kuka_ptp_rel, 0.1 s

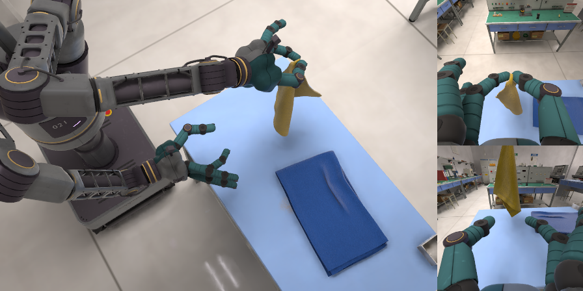R joints -10 82 8 99 -72 -58 84, 561 432 986, 9 99 -9, 100 -9 1, 81, tips 0 -56 232, 37 164 206, 0 53 235, -37 164 207. L joints -35 74 -98 111 30 16 132, 577 737 1264, 2 87 -50, 100 -3 -1, 1, tips 0 19 230, 37 -124 232, 0 -10 230, -37 -124 232. Torso joints 213. Camera 1093 176 2396, -34 17 -93, 54 84 -5

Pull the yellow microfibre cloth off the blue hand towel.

R: GRIP(81.2)
L: GRIP(0.0)
